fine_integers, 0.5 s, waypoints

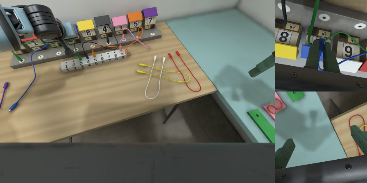R 428 -391 185, 8 1 -100, -7 100 1, 110. L 692 321 98, 66 22 -72, -31 95 0, 10. Base. Head 0 60. Camera 214 0 442, 50 0 -87, 0 -100 0
42807,-39130,18451,-1124,30634,126,11000,69219,32127,9800,-3774,23477,1576,975,0,0,0,12,10517

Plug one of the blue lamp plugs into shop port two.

42781,-39085,18480,-1125,30631,129,11000,69414,32215,7887,-3731,23377,1658,0,11,2,2,-17,10507
